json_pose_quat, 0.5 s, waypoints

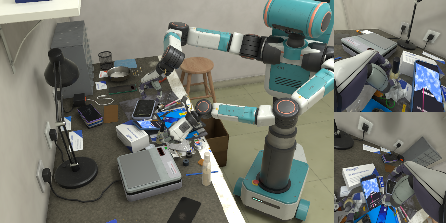R 502 -477 194, 0 0 -100, 11 -99 0, 50, tips 15 15 122, 22 80 123, 6 80 123, -8 31 78, -18 32 70. L 556 -397 44, 9 -76 -64, -99 -12 0, 19, tips 16 -26 122, 25 -61 123, 6 -59 124, -8 -29 65, -17 -30 57. Camera 1482 227 909, -70 -45 -55, -51 86 -5
{"right": {"position": [0.502, -0.477, 0.194], "rotation": [0.001, -0.999, -0.055, -0.001], "gripper": 0.050, "thumb": [0.015, 0.015, 0.122], "index": [0.022, 0.080, 0.123], "middle": [0.006, 0.080, 0.123], "ring": [-0.008, 0.031, 0.078], "little": [-0.018, 0.032, 0.070]}, "left": {"position": [0.556, -0.397, 0.044], "rotation": [0.281, 0.679, -0.600, 0.316], "gripper": 0.019, "thumb": [0.016, -0.026, 0.122], "index": [0.025, -0.061, 0.123], "middle": [0.006, -0.059, 0.124], "ring": [-0.008, -0.029, 0.065], "little": [-0.017, -0.030, 0.057]}}

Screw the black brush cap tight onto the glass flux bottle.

{"right": {"position": [0.467, -0.531, 0.207], "rotation": [0.001, -0.979, -0.204, -0.002], "index": [0.023, 0.080, 0.123], "middle": [0.007, 0.080, 0.123], "ring": [-0.008, 0.031, 0.077], "little": [-0.017, 0.032, 0.071]}, "left": {"position": [0.556, -0.397, 0.045], "gripper": 0.005, "thumb": [0.023, -0.076, 0.092], "index": [0.019, -0.033, 0.111], "middle": [0.004, -0.033, 0.109], "ring": [-0.009, -0.030, 0.064], "little": [-0.016, -0.031, 0.058]}}
